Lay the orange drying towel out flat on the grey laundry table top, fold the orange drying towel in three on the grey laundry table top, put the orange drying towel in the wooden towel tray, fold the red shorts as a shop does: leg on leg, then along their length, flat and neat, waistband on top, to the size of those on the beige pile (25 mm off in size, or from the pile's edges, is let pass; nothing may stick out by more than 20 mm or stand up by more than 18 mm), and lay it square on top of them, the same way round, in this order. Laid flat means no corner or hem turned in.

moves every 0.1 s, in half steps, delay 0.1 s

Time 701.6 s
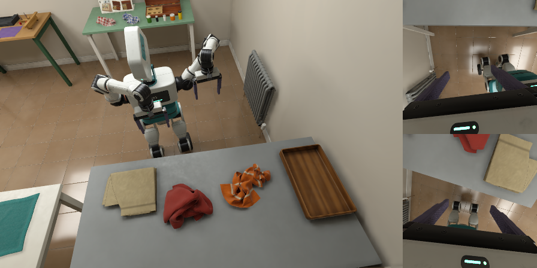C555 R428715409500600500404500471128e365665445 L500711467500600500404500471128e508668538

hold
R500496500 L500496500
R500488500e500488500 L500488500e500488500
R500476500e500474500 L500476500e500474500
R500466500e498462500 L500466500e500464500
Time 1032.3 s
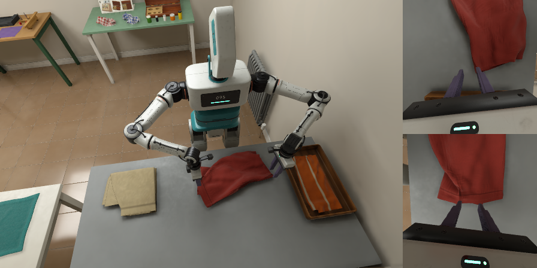C555 R483767358506600496515495401051e409691386 L589759361487598487482511598039e642688429

R494500515
hold
hold
R500500500
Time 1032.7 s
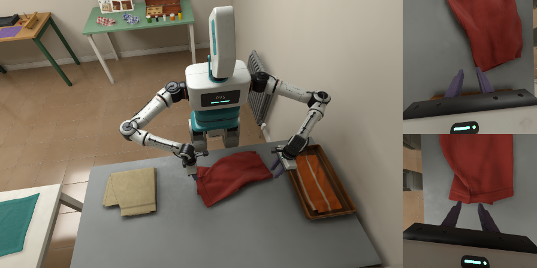C555 R481767364509600500510499400051e405691390 L588757359484598489486509599039e642688428

hold
L502502500
hold
hold
hold
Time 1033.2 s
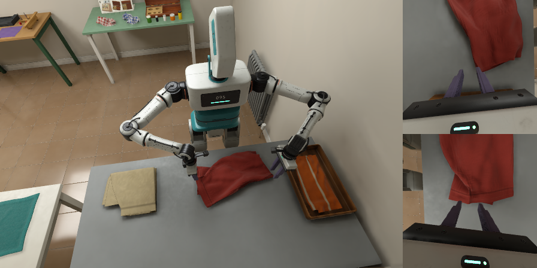C555 R481767364509600500510500400051e405691390 L588757359484598489486509599039e642688428

R503520504500500500495
R507540507500500500491
R507548507
R507544507
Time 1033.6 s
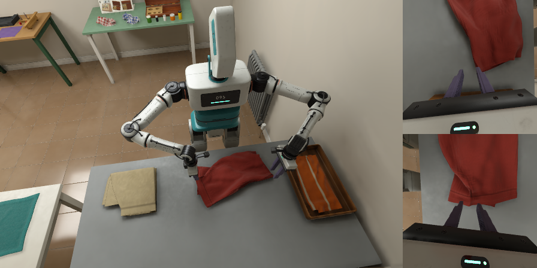C555 R482773365509600501510500400042e405693389 L588757359484598489486509599039e642688428

R505538507
R502530500500500500500
R500526500
R500526500
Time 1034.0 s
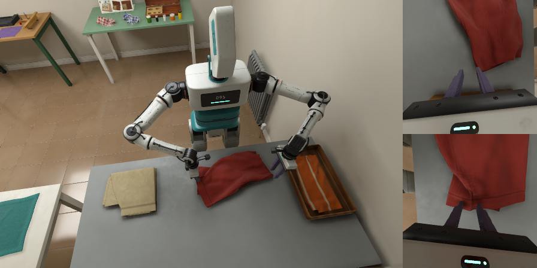C555 R482781366508600501510500400042e407698389 L588757359484598489486509599039e642688428

R500526500
R498524500e504506499
R500514500e502500498
R500504500
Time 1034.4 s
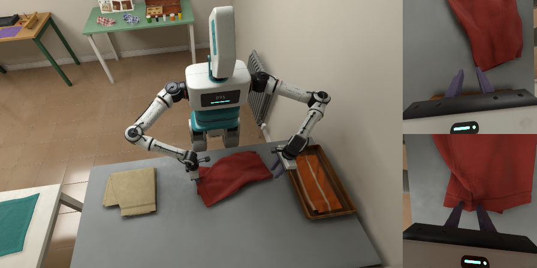C555 R483786366509600501510500400042e408699388 L588757359484598489486509599039e642688428

hold
R500502500500500500490
R500502500500500500490
R500502500500500500490
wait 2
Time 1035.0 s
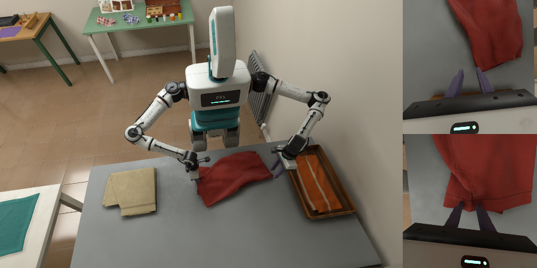C555 R482786366509600501510500400032e408699388 L588757359484598489486509599039e642688428

R500502500500500500503
R500502500500500500495
hold
hold
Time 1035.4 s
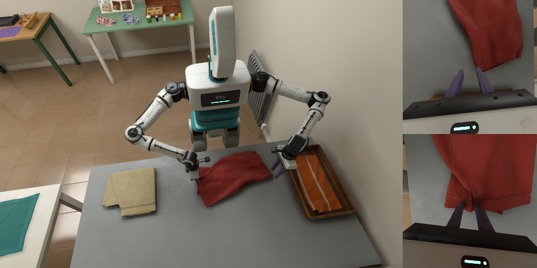C555 R483786366509600501510500400035e408699388 L588757359484598489486509599039e642688428

hold
hold
hold
R500502500500500500491
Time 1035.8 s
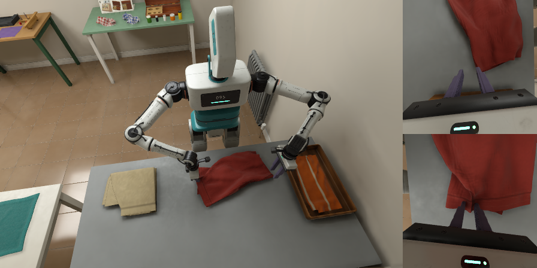C555 R483786366509600501510500400027e408699388 L588757359484598489486509599039e642688428

hold
R498502500500500500494
hold
R500502500
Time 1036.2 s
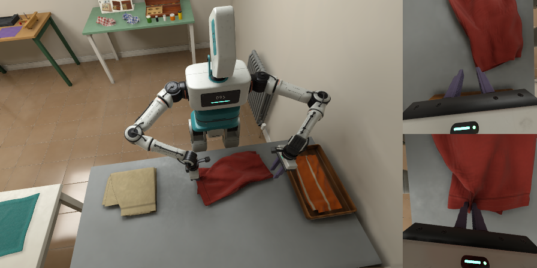C555 R482786366509600501510500400013e408699389 L588757359484598489486509599039e642688428

R500502500500500502494
hold
hold
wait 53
R501492496
